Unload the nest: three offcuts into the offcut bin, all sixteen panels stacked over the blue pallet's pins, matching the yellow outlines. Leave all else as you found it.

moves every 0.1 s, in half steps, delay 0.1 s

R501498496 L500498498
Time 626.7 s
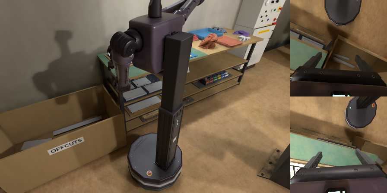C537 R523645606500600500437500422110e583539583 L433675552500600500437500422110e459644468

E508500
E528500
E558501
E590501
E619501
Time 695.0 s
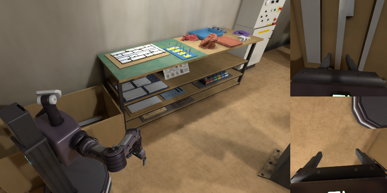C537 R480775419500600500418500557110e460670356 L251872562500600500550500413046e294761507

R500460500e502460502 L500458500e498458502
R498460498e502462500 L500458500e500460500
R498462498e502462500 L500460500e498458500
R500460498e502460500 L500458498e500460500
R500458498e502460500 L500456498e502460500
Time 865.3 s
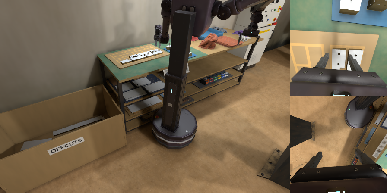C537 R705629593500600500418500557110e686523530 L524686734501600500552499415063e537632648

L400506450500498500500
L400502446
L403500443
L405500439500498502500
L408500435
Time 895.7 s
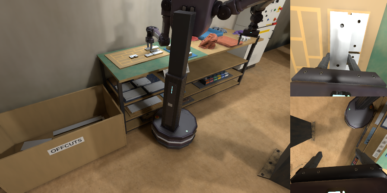C537 R705629593500600500418500557110e686523530 L510683720500600500553500415054e536633635

L584462550
L584460550
L584462550
L586468552502502500500
L588480554
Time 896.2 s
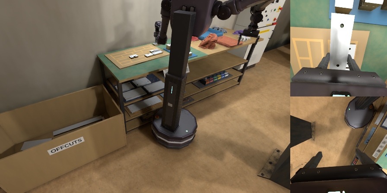C537 R705629593500600500418500557110e686523530 L534673734500600500552500414054e532631647

L590490552
L590496552500500498500
L588496552
L590496552500502498500
L586496552
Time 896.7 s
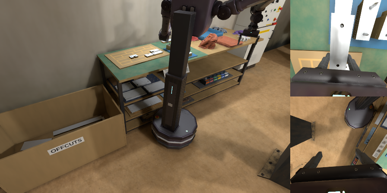C537 R705629593500600500418500557110e686523530 L559672748500600499551500414054e541627663

L575496544
L556498532
L532504516
L513510508
L502508502
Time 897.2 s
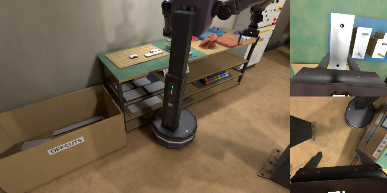C537 R705629593500600500418500557110e686523530 L573673756500600499551500414054e550623671

L498504500
L498502498
L498500498
hold
hold
hold
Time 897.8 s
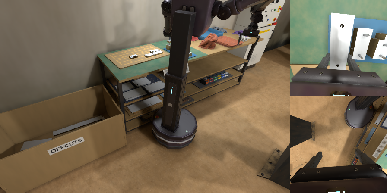C537 R705629592500600500418500557110e686523530 L573674756500600500551500414054e550623671

hold
L496498497
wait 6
L498500500
L498504500
L500510498
L500516498
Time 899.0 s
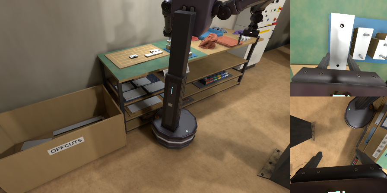C537 R705629593500600500418500557110e686523530 L573675756500600500551500414054e551623671

L498520500
L496522499
L498520498
L498518498
L498514500
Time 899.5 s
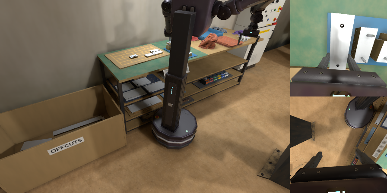C537 R705629593500600500418500557110e686523530 L573681756500600500551500414054e553623670

L498510500502500500510
L498504500502500500509
L496502497
hold
hold
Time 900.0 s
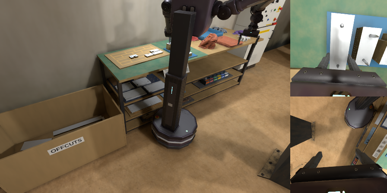C537 R705629592500600500418500557110e686523530 L573683756500600500551500414057e553623670

hold
hold
hold
L496484497
L491466495
L468456486
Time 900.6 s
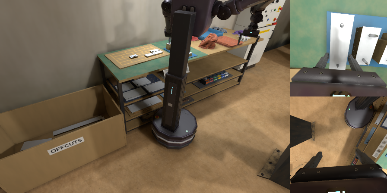C537 R705629593500600500418500557110e686523530 L573681756500600500551500414063e552624670

L441460472
L418482463498498500500
L405506457
L401524454500498500500
L405532457500498500500
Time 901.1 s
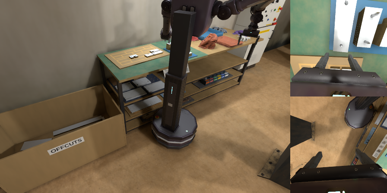C537 R705629592500600500418500557110e686523530 L554676747500600500552500414063e540629659

L409536458
L409538458500498500500
L405532457
L403524455
L401512454500498500500
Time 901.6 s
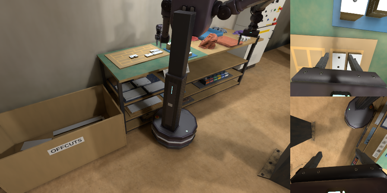C537 R705629592500600500418500557110e686523530 L528686736500600500553500415063e538632647

L401504454
L401498454
L403496453500498502500
L405486455
L407476457498498500500
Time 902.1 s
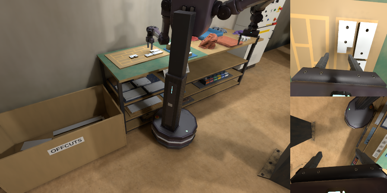C537 R705629592500600500418500557110e686523530 L501686723500600501554500416063e536632642

L422472465
L439478472
L460490481
L479498489
L493504495
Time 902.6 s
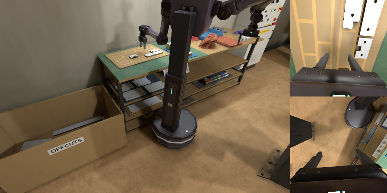C537 R705629592500600500418500557110e686523530 L485681716501600500555500416063e533632642

L496504497
hold
L498500500
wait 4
L500500498
hold
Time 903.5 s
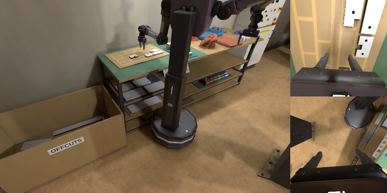C537 R705629593500600500418500557110e686523530 L484682716500600500555499416063e533632642

L500500498
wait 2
B499499500
B497492500
B492478499
B487465498
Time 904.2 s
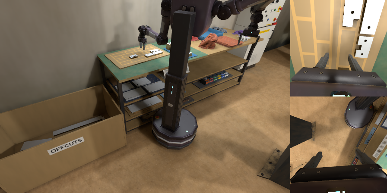C537 R706628590500600499418501557110e688523527 L486683714501600499555499416063e535632638

L508490489 B484457498
B485456498
B487462498
B491476499
B496491500
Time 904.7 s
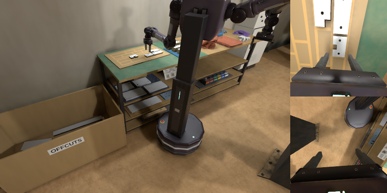C537 R722630568499600501418499558110e701523508 L502680693500600500554500416063e548632621

hold
hold
hold
hold
hold
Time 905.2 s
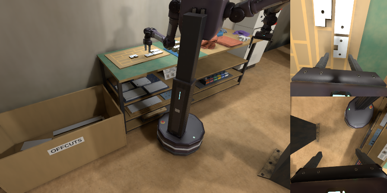C537 R719629571500600499418500557110e701523508 L500683696501600499554499416063e548632621

hold
hold
hold
hold
L494514499
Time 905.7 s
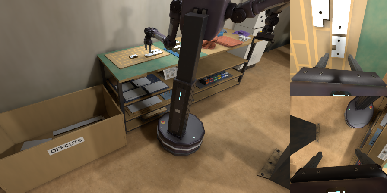C537 R720629570500600500418500557110e701523508 L501682695500600500554499416063e548632621

L493526495500498500500
L495528495
L496522498
L496514498
L496508499
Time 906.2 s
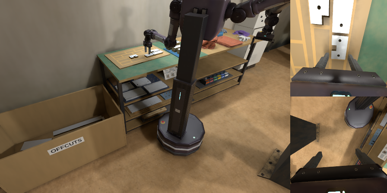C537 R720629570500600500418500557110e701523508 L499688695500600499555499416063e550632622

L498502500
hold
hold
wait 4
L501506496
L502514496502498500500
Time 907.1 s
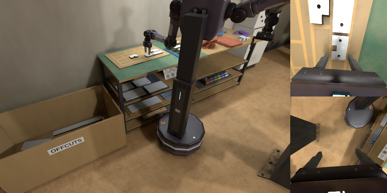C537 R720629570500600500418500557110e701523508 L499689695500600500555499416063e550632623

L502520498
L500524498
L498522498
L498520500500500500460
L498514500500500500460
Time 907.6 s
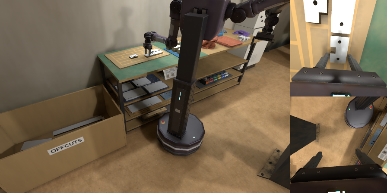C537 R720629570500600500418500557110e701523508 L500694694500600500556500417063e552632624

L498508500500500500460
hold
hold
L498498498500500500460
L498498498500500500490
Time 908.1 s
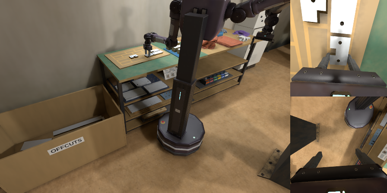C537 R720629570500600500418500557110e701523508 L500696694500600500556500417054e552632624

L498498500500500500490
L498500500500500500490
hold
L500498498
L500498498
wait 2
L498482500
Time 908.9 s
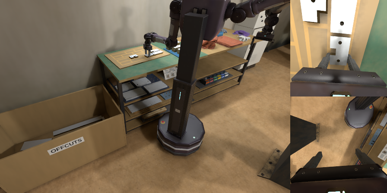C537 R720629570500600500418500557110e701523508 L500696695500600500556500417054e552632624

L502464498
L522456499
L546456500
L576470502500502500500
L600490503
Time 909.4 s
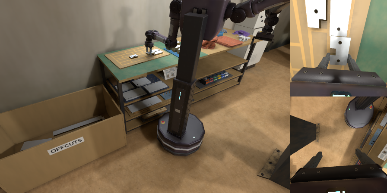C537 R720629570500600500418500557110e701523508 L507686695500600500556500417054e552632617

L610498504
L610494506500502498500
L606484505
L602474503
L600466505
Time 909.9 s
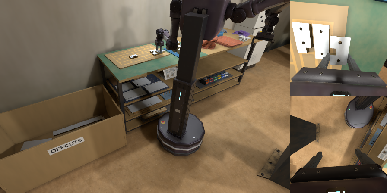C537 R720629570500600500418500557110e701523508 L537684696500600500554500416054e550632610

L600462505500502498500
L602462505
L602466505500502500500
L604472505
L606480505500502498500
